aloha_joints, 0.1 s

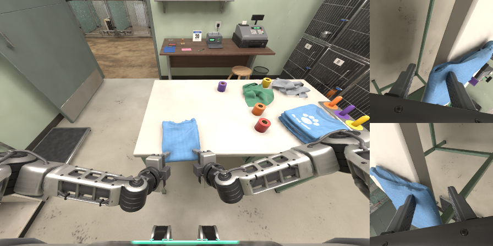R joints 58 36 -115 126 -10 -71 20, 347 -44 838, 68 33 -66, -69 -3 -72, 56. L joints 46 42 -107 129 -15 -74 15, 336 72 838, 70 -26 -66, 69 3 72, 53. Torso joints 456. Base. Head 0 49. Camera 118 0 1326, 66 0 -75, 0 -100 0
[0.810, 0.728, -1.859, 2.250, -0.260, -1.284, 0.265, 0.48, 1.006, 0.627, -2.012, 2.201, -0.180, -1.233, 0.342, 0.51, 0.456, 0.000, 0.000, 0.000, -0.001, 0.850]

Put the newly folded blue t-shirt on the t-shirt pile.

[0.823, 0.735, -1.851, 2.255, -0.234, -1.276, 0.258, 0.41, 1.012, 0.628, -2.008, 2.204, -0.170, -1.232, 0.338, 0.43, 0.455, 0.000, 0.000, 0.000, 0.001, 0.850]
